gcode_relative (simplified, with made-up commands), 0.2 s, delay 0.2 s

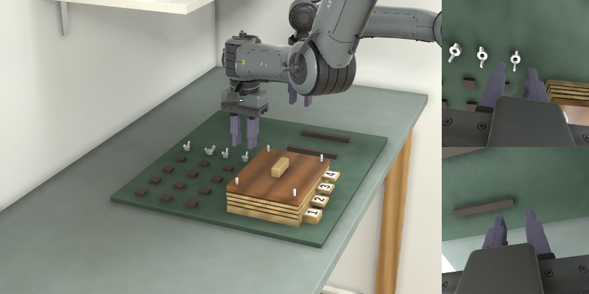R 327 -246 106, 0 1 -100, 100 -2 0, 28. L 391 -51 63, 0 1 -100, -100 6 0, 28. Base. Camera -207 1351 737, 39 -83 -41, -91 -42 -1

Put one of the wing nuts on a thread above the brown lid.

G4 P0
